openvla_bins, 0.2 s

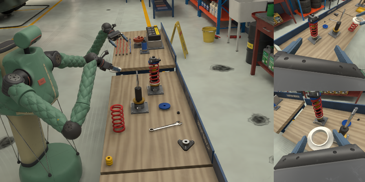R -157 -164 2054, 70 25 67, 60 32 -74, 87. L -131 -402 2381, 63 69 -36, -77 47 -44, 110. Base. Camera 1825, -7 -89 -45

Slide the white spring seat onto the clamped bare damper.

148 109 108 129 140 134 183 128 128 128 128 128 128 255 128 128 128
